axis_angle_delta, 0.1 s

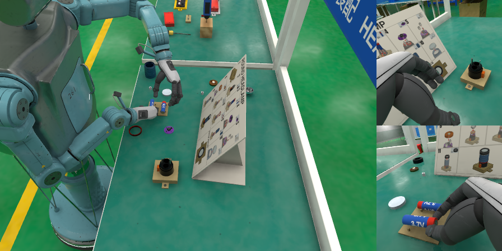R 354 138 33, 0 77 -64, 100 1 1, 4, tips 15 32 124, 16 59 125, 7 44 66. L 425 49 182, -27 -40 -88, -82 57 0, 58, tips 15 -10 125, 21 -83 126, 4 -84 126. Base. Camera 533 -727 904, -1 67 -75, 100 4 1

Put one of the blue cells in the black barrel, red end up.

right position: -0.1 -2.9 2.2; rotation: -0.65 -0.38 0.65 9.8; gripper: 0.0; thumb: 0.3 2.2 -0.8; index: 0.4 -2.1 -0.9; middle: 0.0 0.0 -0.1
left position: 0.0 0.0 0.0; gripper: 5.8; thumb: 0.0 0.0 0.0; index: 0.0 0.0 0.0
base: 0.0 0.0 0.0
